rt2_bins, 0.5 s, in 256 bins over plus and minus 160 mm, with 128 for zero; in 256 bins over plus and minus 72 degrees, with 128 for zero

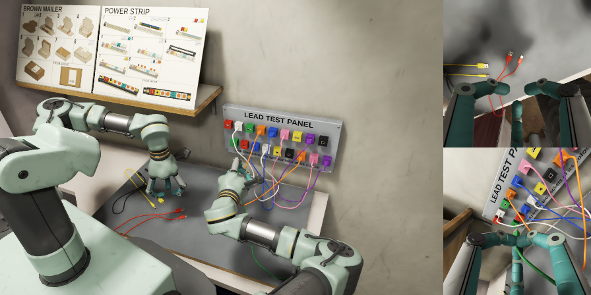R 584 59 210, 93 35 -7, -6 -3 -100, 0, tips 0 -9 132, 6 3 131, -8 5 133. L 425 233 139, 0 -2 -100, 24 -97 2, 28, tips 0 22 132, 19 -11 132, -19 -11 133. Base. Camera -53 -350 799, 66 50 -56, 57 -82 -6

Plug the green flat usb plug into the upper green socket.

0 185 151 146 131 122 119 254 128 127 129 130 129 130 126 130 130 125 132 128 128 128 128 205 128 128 128 128 128 128 128 128 128 128 128 128
